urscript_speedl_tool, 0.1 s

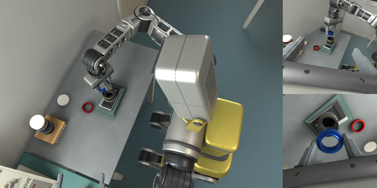R -174 865 400, 0 100 0, -69 0 -73, 56. L -183 689 17, -2 21 98, 100 7 0, 110. Base. Camera 1737, -1 92 38, 100 1 0

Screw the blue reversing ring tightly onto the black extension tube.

speedl(in_tool([0.035, -0.002, 0.031, 0.00, 0.00, 0.00]), a=5) # right
rq_move(149) # right
speedl(in_tool([0.000, 0.000, 0.000, 0.00, 0.00, 0.00]), a=5) # left
rq_move(0) # left
set_base([0.000, 0.000, 0.00])
